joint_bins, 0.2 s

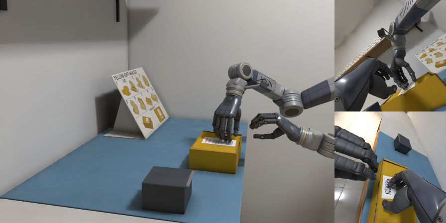R joints 25 68 -48 67 66 -87 -25, 599 -129 909, -9 -4 -100, 60 79 -8, 41, tips 15 19 124, 21 74 126, 4 75 125, -12 75 122, -27 77 109. L joints -91 15 56 96 72 16 -90, 530 -84 940, 90 -24 -37, -36 11 -93, 22, tips 15 -28 125, 21 -65 126, 4 -65 125, -12 -66 122, -28 -68 109. Torso joints 492. Base. Camera 859 1074 1253, -2 -98 -21, -100 2 1

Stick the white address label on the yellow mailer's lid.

128 125 127 129 127 130 127 109 128 128 128 128 128 128 128 128 128 128 128 128 128 128 128 128 128 128 128 128 128 128 59 128 128 128 128 128 128 128 128 128 128 128 128 128 128 128 128 128 128 128
